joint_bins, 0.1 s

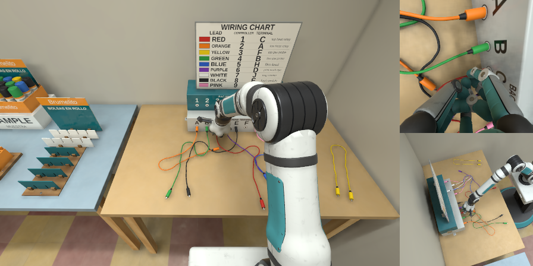R joints -9 32 99 -4 28 79, 692 95 877, 35 3 -94, 37 -92 11, 16, tips 0 24 107, 15 -6 148, 9 9 148, 5 -9 126, 23 9 80. Torso joints 608. Base. Head 0 45. Camera 23 188 1557, 71 0 -71, 0 -100 0

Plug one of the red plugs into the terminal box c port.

127 128 127 125 129 133 46 128 128 128 128 128 128 128 128 128 128 128 128 128 128 128 128 128 128 128 128 128
